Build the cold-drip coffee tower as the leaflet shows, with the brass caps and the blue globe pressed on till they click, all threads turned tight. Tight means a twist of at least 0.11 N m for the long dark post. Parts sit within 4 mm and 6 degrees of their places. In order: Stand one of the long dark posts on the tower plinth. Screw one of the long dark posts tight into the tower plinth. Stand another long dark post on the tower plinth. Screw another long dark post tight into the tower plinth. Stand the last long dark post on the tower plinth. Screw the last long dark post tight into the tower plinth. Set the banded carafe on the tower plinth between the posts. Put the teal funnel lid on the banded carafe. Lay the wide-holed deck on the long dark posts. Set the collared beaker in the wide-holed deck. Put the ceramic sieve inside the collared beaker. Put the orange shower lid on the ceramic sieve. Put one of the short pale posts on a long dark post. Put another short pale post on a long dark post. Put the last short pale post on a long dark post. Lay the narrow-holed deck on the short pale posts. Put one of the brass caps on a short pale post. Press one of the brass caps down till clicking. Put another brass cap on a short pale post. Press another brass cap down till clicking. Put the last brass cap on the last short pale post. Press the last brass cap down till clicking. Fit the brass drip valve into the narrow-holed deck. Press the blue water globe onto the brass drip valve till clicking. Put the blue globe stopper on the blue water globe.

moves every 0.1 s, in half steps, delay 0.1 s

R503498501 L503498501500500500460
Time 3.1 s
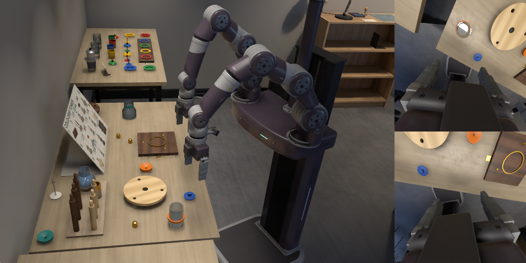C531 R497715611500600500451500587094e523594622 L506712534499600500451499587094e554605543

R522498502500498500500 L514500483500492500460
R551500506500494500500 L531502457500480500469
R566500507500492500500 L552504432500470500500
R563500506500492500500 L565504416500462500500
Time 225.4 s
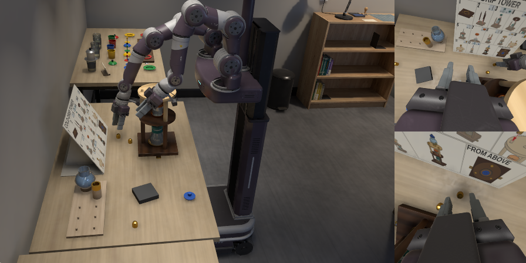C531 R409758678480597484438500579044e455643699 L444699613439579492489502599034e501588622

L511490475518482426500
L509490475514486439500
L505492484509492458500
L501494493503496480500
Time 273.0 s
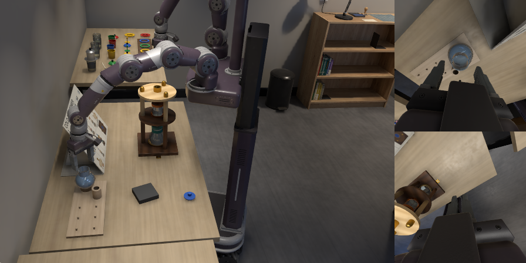C531 R461686735500600500525500597013e502573723 L391740571500600500559500580072e441638591

L500534500499500503500
L503528501
L503518501500500500465
L501508502500500500500
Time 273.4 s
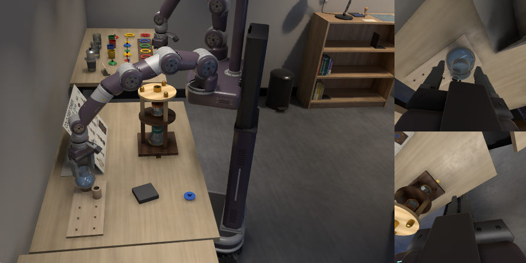C531 R461685735500600500525500597013e503574722 L391748571500600500560500580072e441646591

hold
hold
hold
hold
L503478501
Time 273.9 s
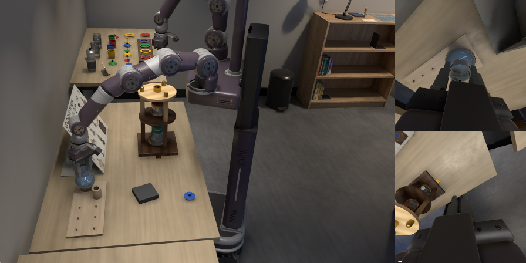C531 R461685735500600500525500597013e503574722 L391749571500600500559500580047e441648591

L504452503
L505426504
L509412511
L518400524500502500500
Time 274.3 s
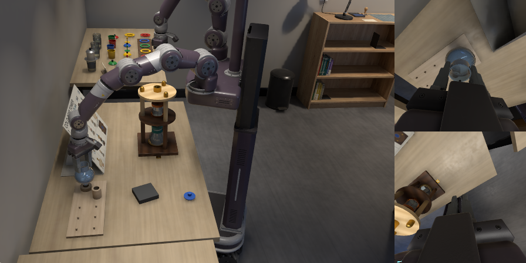C531 R461686735500600500525500597013e503574722 L391743571499600500560500580047e441638591

L529392536
L540400551501502497500
L548410565501502497500
L554420573
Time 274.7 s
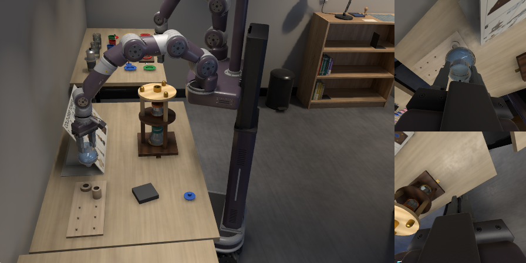C531 R461685735500600500525500597013e503574722 L396720579499600500560501580047e445615596

L559424577502502499500
L560428579
L561430580501502497500
L561432580501504497500
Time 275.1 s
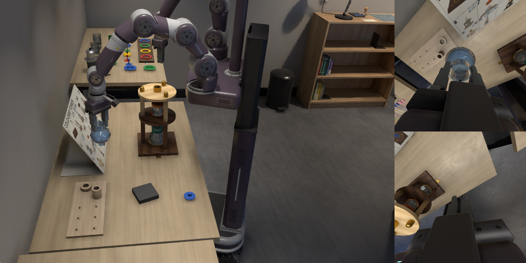C531 R461685735500600500525500597013e503574722 L408704595499600500561501579047e455595606

L562434582
L561436580
L562438582502502499500
L562440582
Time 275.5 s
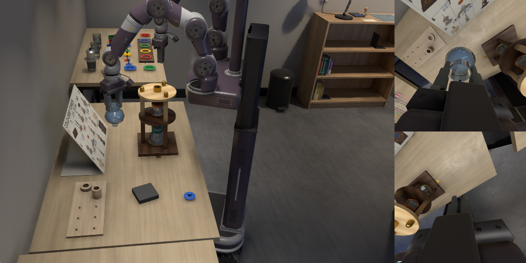C531 R461686735500600500525500597013e503574722 L421690612499600499563501578047e468581617

L563442584501502497500
L565444583501502497500
L563444584502502499500
L563446584502502499500
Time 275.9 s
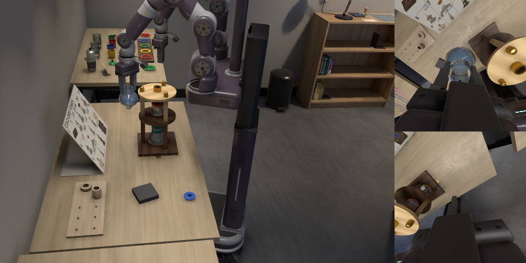C531 R461686735500600500525500597013e503574722 L434677631499600499564501577047e484572624

L566446585
L566448585502502499500
L564450586
L563454584502502499500
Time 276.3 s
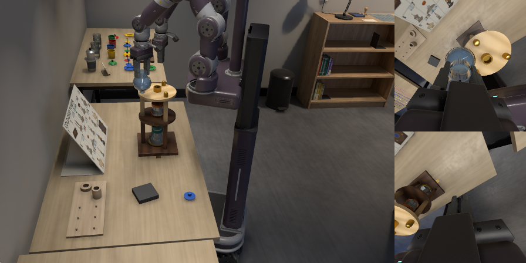C531 R461686735500600500525500597013e503574722 L446667647499600499565502576047e498567627

L561456580
L548464565
L534476545503502496500
L519488522
